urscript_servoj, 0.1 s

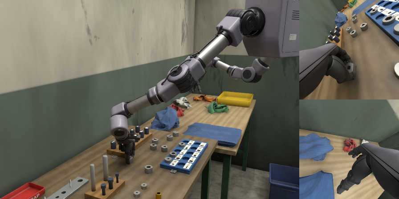R joints 31 -10 76 163 78 -167, 623 -92 207, -13 -1 -99, 97 -19 -12, 96, tips 15 -12 123, 26 105 124, 5 106 125, -16 106 122, -40 102 103. L joints 7 48 35 98 -66 -106, 294 618 24, 1 0 -100, -72 69 0, 29, tips 15 -24 124, 22 -68 125, 5 -69 125, -11 -40 62, -27 -38 56. Torso joints 678. Base. Camera -702 1149 585, 82 -53 -24, -54 -84 0
servoj([0.5340, -0.1702, 1.3194, 2.8407, 1.3534, -2.9229]) # right
rq_move(0) # right
set_thumb([0.015, -0.012, 0.123]) # right
set_index([0.026, 0.105, 0.124]) # right
set_middle([0.005, 0.106, 0.125]) # right
set_ring([-0.016, 0.106, 0.122]) # right
set_little([-0.040, 0.102, 0.103]) # right
servoj([0.1308, 0.8366, 0.6068, 1.7076, -1.1546, -1.8528]) # left
rq_move(178) # left
set_thumb([0.015, -0.024, 0.124]) # left
set_index([0.022, -0.068, 0.125]) # left
set_middle([0.005, -0.069, 0.125]) # left
set_ring([-0.011, -0.040, 0.062]) # left
set_little([-0.027, -0.038, 0.056]) # left
set_torso([0.678])
set_base([0.000, 0.000, 0.0000])

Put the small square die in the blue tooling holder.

servoj([0.1226, 0.8398, 0.6183, 1.7120, -1.1530, -1.8466]) # left
rq_move(217) # left
set_thumb([0.016, -0.039, 0.120]) # left
set_index([0.022, -0.062, 0.123]) # left
set_middle([0.005, -0.059, 0.123]) # left
set_ring([-0.011, -0.040, 0.060]) # left
set_little([-0.027, -0.038, 0.054]) # left
set_base([0.000, 0.000, -0.0002])
